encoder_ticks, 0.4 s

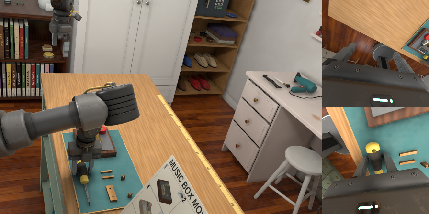R joints 111 21 -126 121 -57 4 -71, 442 -177 26, 0 0 -100, 97 -25 0, 46. L joints 139 28 -134 89 -74 42 140, 547 319 278, 0 0 -100, 0 -100 0, 110. Torso joints 698. Base. Camera -24 -1012 910, 59 63 -51, 79 -58 20
3313,2291,618,3427,1405,2088,1244,46,3628,2363,519,3062,1201,2527,3643,110,698,0,0,2048

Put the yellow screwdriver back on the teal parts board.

3387,2311,660,3500,1379,2144,1301,60,3629,2364,520,3062,1201,2527,3644,110,698,0,0,2048
